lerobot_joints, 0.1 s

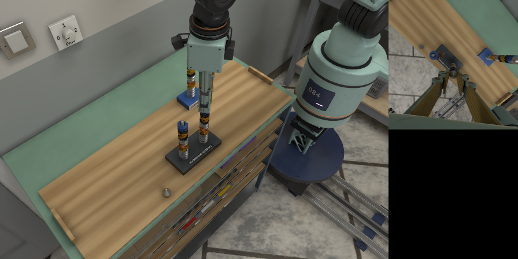R joints 10 25 106 0 49 44, 720 -121 224, 0 0 -100, -81 -59 0, 26. Torso joints 86. Camera 1145 269 858, -42 -43 -80, -72 69 0
{"j1.pos": 10.0, "j2.pos": 24.8, "j3.pos": 105.8, "j4.pos": 0.1, "j5.pos": 49.3, "j6.pos": 43.5, "grip.pos": 15, "t1.pos": 85.6}

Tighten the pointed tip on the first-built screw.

{"j1.pos": 9.9, "j2.pos": 24.9, "j3.pos": 105.6, "j4.pos": -0.4, "j5.pos": 49.7, "j6.pos": 64.5, "grip.pos": 0, "t1.pos": 85.6}
